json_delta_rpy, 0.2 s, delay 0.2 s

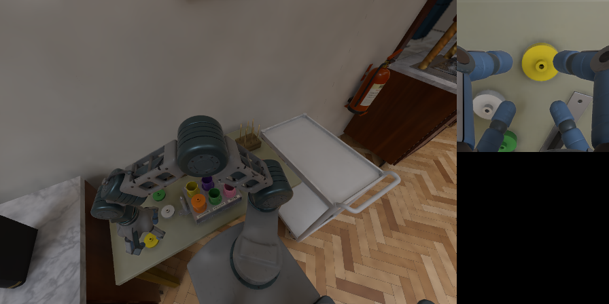R 320 282 78, 0 -1 -100, 72 69 -1, 64, tips 0 -41 157, 42 0 158, 0 42 158, -42 0 157. Base. Camera 8 125 752, 57 -32 -76, -49 -87 0

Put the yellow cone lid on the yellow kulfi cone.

{"arm": {"position": {"x": -0.3, "y": 0.6, "z": -2.1}}}
